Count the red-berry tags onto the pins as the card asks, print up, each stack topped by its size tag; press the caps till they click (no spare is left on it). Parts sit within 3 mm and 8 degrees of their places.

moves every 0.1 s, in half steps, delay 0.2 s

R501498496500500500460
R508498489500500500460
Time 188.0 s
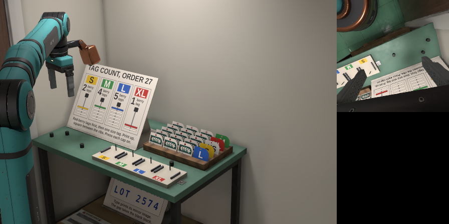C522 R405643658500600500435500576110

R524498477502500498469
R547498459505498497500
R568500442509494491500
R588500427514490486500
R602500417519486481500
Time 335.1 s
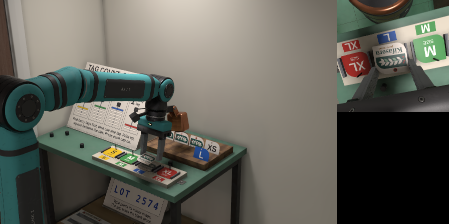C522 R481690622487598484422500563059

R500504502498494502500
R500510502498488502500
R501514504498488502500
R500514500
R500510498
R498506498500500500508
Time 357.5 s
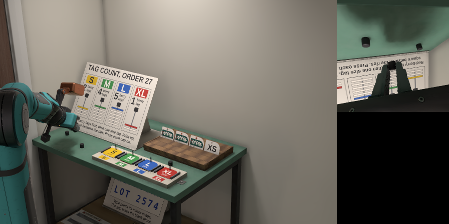C522 R415685672531564570409499541014

R626494416498536500500
R617498421500530498500
R604500429500522498500
R584502442500514498500
R566506455
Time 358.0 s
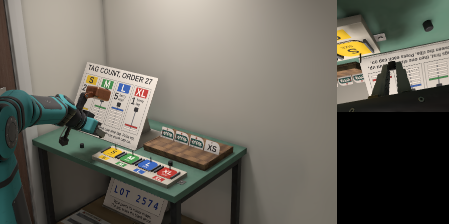C522 R440684656546564561421500561014

R545506470
R527506482
R512504490
hold
hold
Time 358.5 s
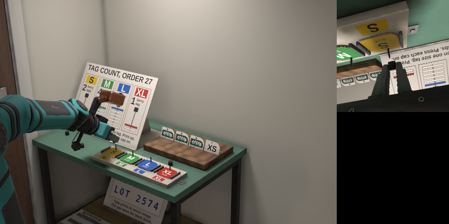C522 R449685650548564559422500563014

hold
R500504500
R500508500
R500512500
R498512500
R498514498
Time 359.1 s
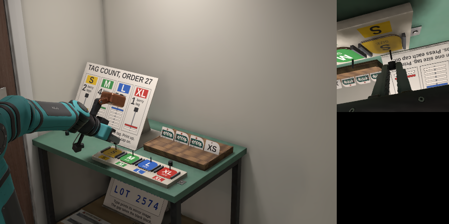C522 R450687650549564559423500563014

R498514498
R500514498
R500510500
R500510500498500502500
R500510500498500502500
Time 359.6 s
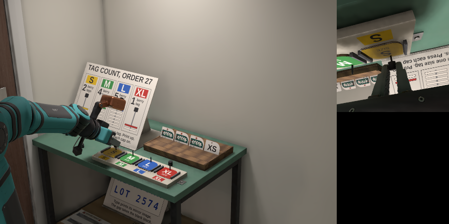C522 R450689650549564560422500563014

hold
hold
R500502500
R498496500
R498494500
hold
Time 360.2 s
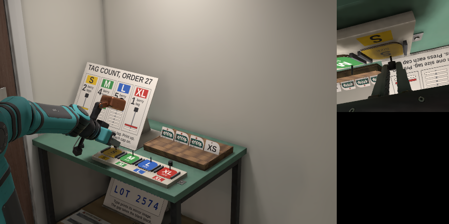C522 R450690650548564560422500563014

hold
hold
R498498498500500500500
hold
hold
hold
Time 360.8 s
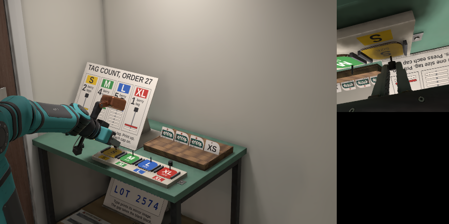C522 R450690650548565559423500563014

R498498498500500500516
hold
hold
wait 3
R494476499
R488456500498498502500
